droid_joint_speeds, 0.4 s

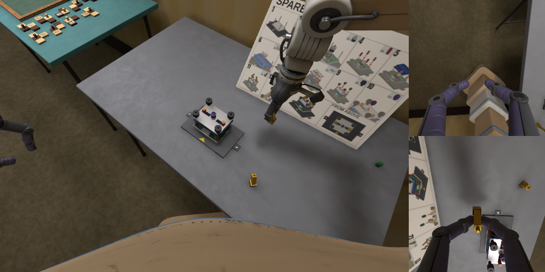R joints 101 27 -114 93 -71 8 21, 416 -237 150, 0 -1 -100, -71 71 -1, 6, tips 0 -11 145, 0 12 146. L joints 130 63 -130 124 -77 11 -81, 308 398 218, 0 0 -100, 68 -73 0, 29, tips 0 23 146, 0 -22 146. Torso joints 518. Base. Head -5 60. Camera 87 -5 620, 50 -4 -87, -8 -100 0

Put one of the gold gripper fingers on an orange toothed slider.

[-0.01, -0.75, 0.08, -0.64, -0.08, 0.23, 0.14, 1.00, 0.000, 0.000, 0.000, 0.000, 0.000, 0.000, 0.04, 0.00, 0.01, 0.01, -0.03, 0.03, 0.00, 0.77, 0.000, 0.000, 0.000, 0.000, 0.000, 0.000, -0.011, 0.000, 0.000, 0.000, 0.00, 0.00]
